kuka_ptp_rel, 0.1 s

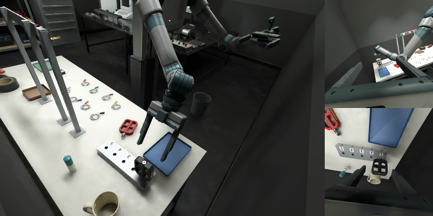R joints 40 4 48 89 -45 -90 27, 558 -672 160, 3 -50 -87, 100 6 0, 98. L joints 46 20 -26 88 -66 77 -63, 621 -5 434, -17 -98 -8, -98 17 -11, 128. Torso joints 857. Camera 765 -942 642, -43 64 -64, 77 63 10

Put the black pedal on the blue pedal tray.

R: PTP_REL {A1 -0.35, A2 0.78, A3 0.52, A4 -2.39, A5 0.60, A6 1.90, A7 0.93}
